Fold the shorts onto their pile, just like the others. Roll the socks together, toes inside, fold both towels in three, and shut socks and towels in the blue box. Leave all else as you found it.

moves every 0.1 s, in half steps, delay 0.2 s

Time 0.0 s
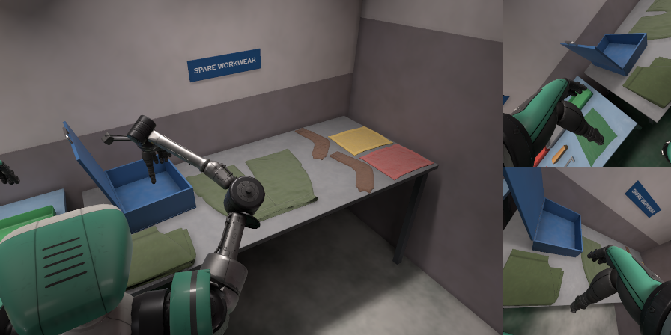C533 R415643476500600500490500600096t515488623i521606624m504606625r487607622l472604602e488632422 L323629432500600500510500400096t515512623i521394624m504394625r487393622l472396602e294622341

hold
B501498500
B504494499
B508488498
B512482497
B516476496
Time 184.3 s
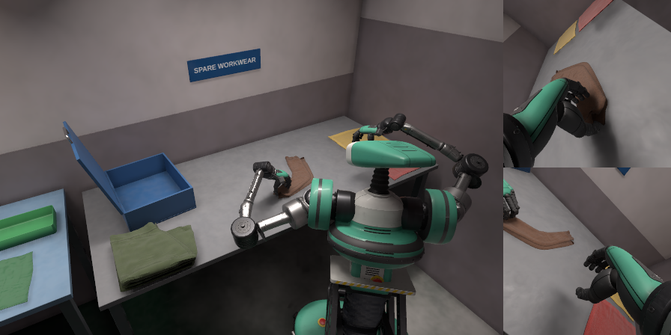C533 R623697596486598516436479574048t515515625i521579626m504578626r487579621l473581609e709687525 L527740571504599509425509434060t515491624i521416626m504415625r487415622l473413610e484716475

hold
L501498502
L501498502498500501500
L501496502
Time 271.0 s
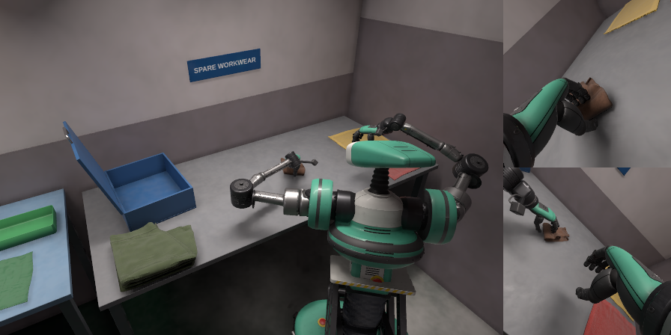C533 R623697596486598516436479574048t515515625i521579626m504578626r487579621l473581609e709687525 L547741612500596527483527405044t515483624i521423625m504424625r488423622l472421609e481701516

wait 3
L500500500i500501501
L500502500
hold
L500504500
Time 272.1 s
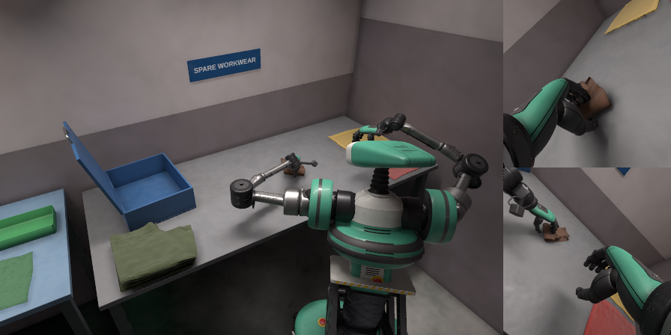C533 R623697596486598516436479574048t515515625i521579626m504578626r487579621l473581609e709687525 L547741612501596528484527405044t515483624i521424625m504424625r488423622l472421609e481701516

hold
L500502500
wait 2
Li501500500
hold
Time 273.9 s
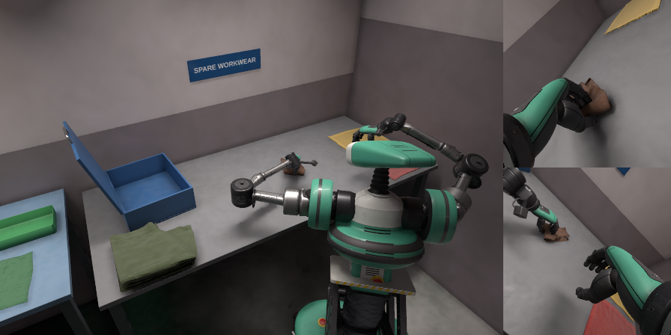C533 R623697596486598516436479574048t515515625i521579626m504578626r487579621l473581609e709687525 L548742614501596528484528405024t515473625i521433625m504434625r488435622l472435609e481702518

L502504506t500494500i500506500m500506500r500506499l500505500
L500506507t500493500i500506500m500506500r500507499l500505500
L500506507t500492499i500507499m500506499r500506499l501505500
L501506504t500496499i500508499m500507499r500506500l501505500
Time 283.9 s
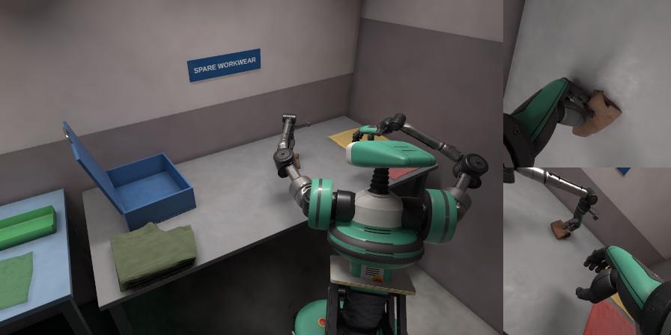C533 R623697596486598516436479574048t515515625i521579626m504578626r487579621l473581609e709687525 L544736641498580441501441420006t516464625i521442626m503444625r487448622l472448609e532697569

L498512504
L498508501498498501500
hold
hold
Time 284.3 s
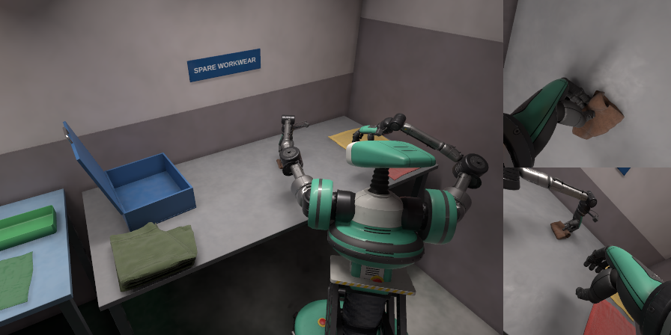C533 R623697596486598516436479574048t515515625i521579626m504578626r487579621l473581609e709687525 L543739642500579439504439421006t516464625i521442626m503443625r487448622l472448609e537697570

hold
hold
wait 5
L500498500504500499500t502472488i499514495m501505498r500498501l499496501
L500498500510500500500t500497498i500495500m501489501r500488502l497485503
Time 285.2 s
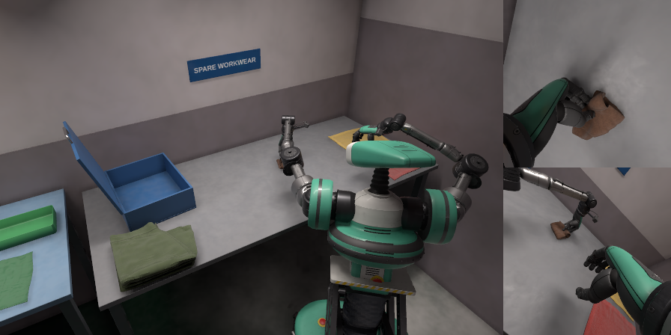C533 R623697596486598516436479574048t515515625i521579626m504578626r487579621l473581609e709687525 L543739642499579438504439421006t516464625i521442626m503443625r487448622l472448609e537697570

L498498501513500501500t499523501i500479501m501474501r499470501l500472502
L498496501512500499500t500532500i500474500m500472500r500469499l501472499
L500496500512500499500t500534498i500476499m500480499r501478498l502478497
L500496500513500501500t500519498m500490499l501488497e461500486
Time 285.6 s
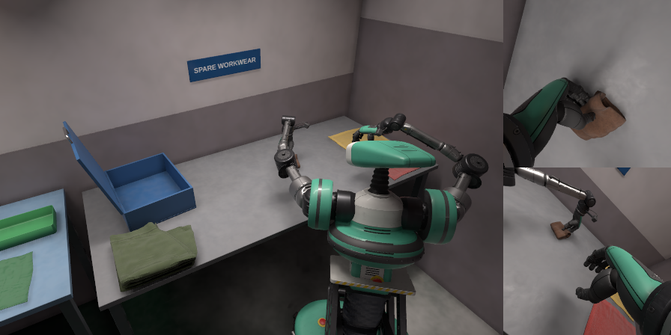C533 R623697596486598516436479574048t515515625i521579626m504578626r487579621l473581609e709687525 L543739642499584445504445416054t515487626i521419627m504417626r486417623l472418611e528699567

L500498500513500501500t500505499i500494499m500494499r501496499l501494498
L498498501512500499500t500498500i500496499
L500496503512498499500i500499500m500497500
L499494506510498500500t500498500
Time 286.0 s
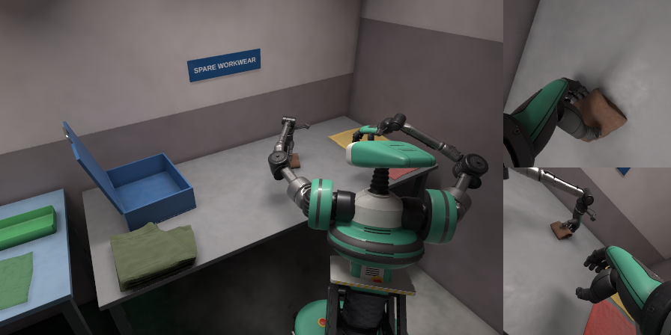C533 R623697596486598516436479574048t515515625i521579626m504578626r487579621l473581609e709687525 L543739643499588453504453412072t515497624i521410625m504410625r488411622l473409608e521699565

L499492508513498501500m500501500l500501501
L500490510514498500500
L497486510517496500500l500500501
L497484507518496502500l500499500
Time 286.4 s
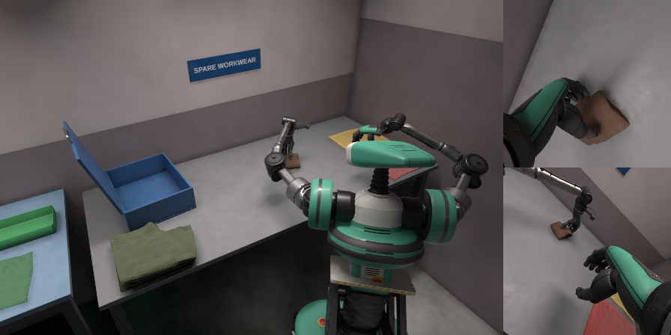C533 R623697596486598516436479574048t515515625i521579626m504578626r487579621l473581609e709687525 L543738645500592461506461408071t515496624i521410625m504410625r488410622l473410609e518700563

L498480501518496502500
L498478497518496502500
L497474495521496502500
L498472494521496502500
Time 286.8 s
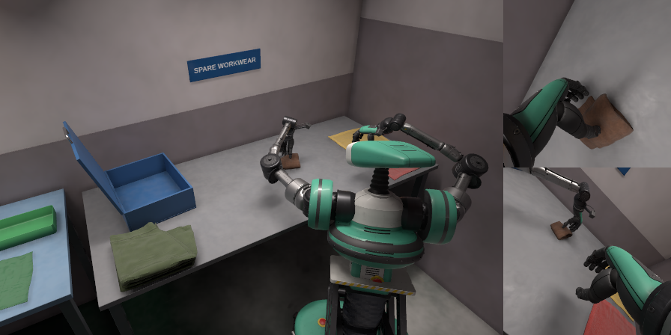C533 R623697596486598516436479574048t515515625i521579626m504578626r487579621l473581609e709687525 L542734646499596473509474404071t515496624i521410625m504410625r488410622l472409609e512700560

L499470491520498500500
L497468490518498502500
L495466486518496502500
L494466482518496502500
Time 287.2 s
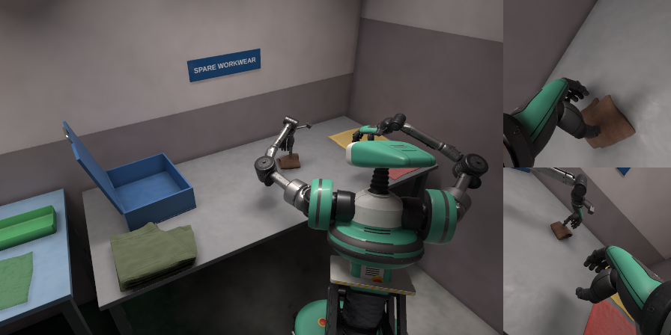C533 R623697596486598516436479574048t515515625i521579626m504578626r487579621l473581609e709687525 L542728645498599487512488401071t515496624i521410625m504410625r488410622l472409609e506700555

L493468473518496502500
L493472466517496503500
L494476467513496501500
L496482473508498501500
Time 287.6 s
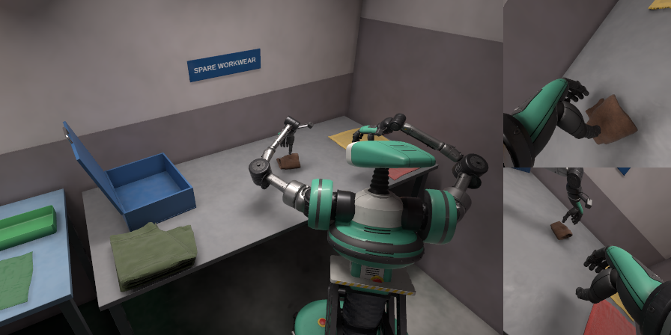C533 R623697596486598516436479574048t515515625i521579626m504578626r487579621l473581609e709687525 L540722640497600499515499401071t515496624i521410625m504410625r488410622l472409609e499699549

L497490485
L498496494
hold
hold
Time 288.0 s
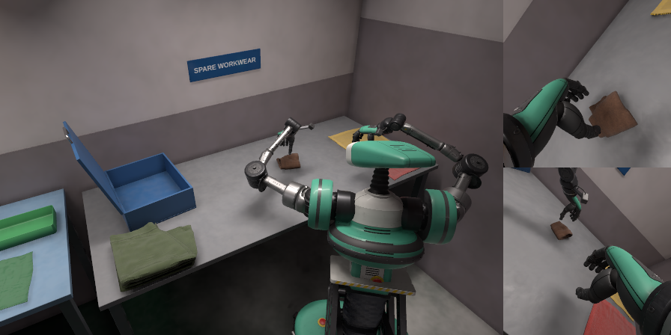C533 R623698596486598516436479574048t515515625i521579626m504578626r487579621l473581609e709687525 L540720637496600503515503401071t515496624i521410625m504410625r488410622l472409609e497699546

B502498495
B508492481
B515483463
B521477449
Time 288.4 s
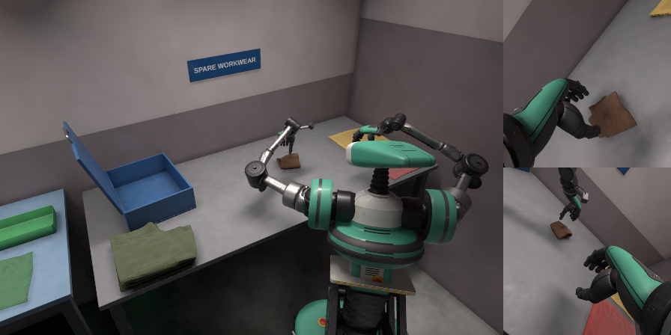C533 R625697596487598516437479575048t515515625i521579626m504578626r487579621l473581609e711687524 L543720639497600503514503401071t515496624i521411625m504410625r488410622l472409609e500699549

B522476447
B518480456
B510488474
hold
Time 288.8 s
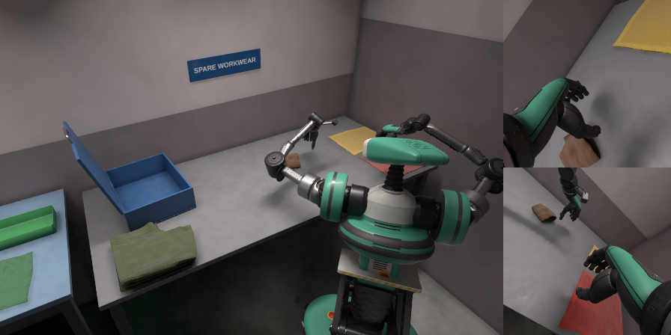C533 R659698598488598518449479583048t515515625i521579626m504578626r487579621l473581609e730687514 L584720652496600503499503400071t515496624i521410625m504410625r488410622l473409608e524699568

hold
hold
hold
hold
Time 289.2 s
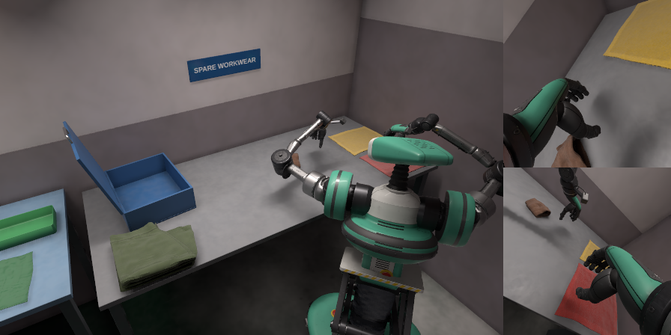C533 R658697596489598518449479584048t515515625i521579626m504578626r487579621l473581609e732687512 L583720651497600503498503400071t515496624i521410625m504410625r488410622l473409608e526699569

hold
hold
hold
hold
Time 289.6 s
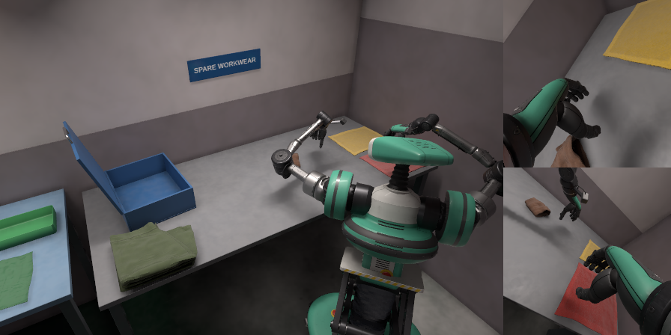C533 R659697597489598518449479584048t515515625i521579626m504578626r487579621l473581609e732687512 L584720651497600503498503400071t515496624i521410625m504410625r488410622l473409608e527699569

hold
R500500500500506500500t500504500i500496500m500496500r500497500l500498500 L510498497500506500500t500495500i500503500m500503500r500503500l500504501
R499500498500512500500t500505500i500495500m500494500r500495500l500496500 L523498494500512500500t500490500i500509500m500509500r500508500l500510501
R499500498500520500500t500505500i500494500m500494500r500495500 L536500492502518499500t500487500i500512500m500512500r500512500l500512500
R502502499498526501500t500505500i500495500m500495500r500495500l500496500 L545500490500522497500t500488500i500512500m500512500r500512500l500510500
